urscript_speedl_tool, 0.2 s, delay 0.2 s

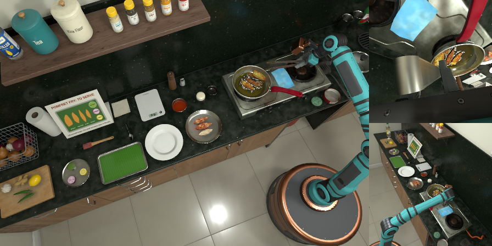R 591 1174 858, -44 89 13, -31 -1 -95, 31. Base. Camera 1498, -5 92 39, 100 6 0

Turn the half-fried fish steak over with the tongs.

speedl(in_tool([-0.056, 0.084, 0.059, 0.10, 0.15, 0.27]), a=5)
rq_move(185)
set_base([0.000, 0.000, 0.00])
